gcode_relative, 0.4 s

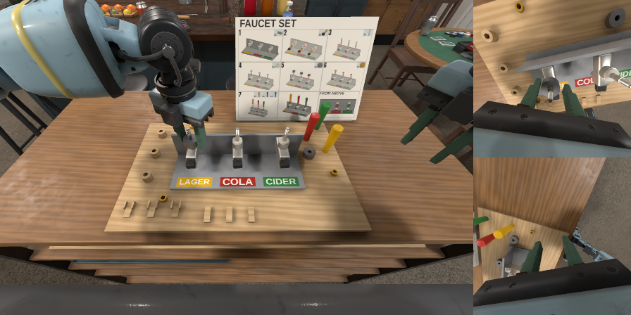R 405 -325 194, 0 0 -100, -86 -50 0, 40. L 495 104 120, 0 0 -100, -43 -90 0, 43. Base. Head 0 51. Camera 186 -1 435, 63 0 -78, 0 -100 0

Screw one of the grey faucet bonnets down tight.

T2 G91 G1 X-0.7 Y-0.1 Z0.7 A-0.3 B0.3 C50.1 S42.9
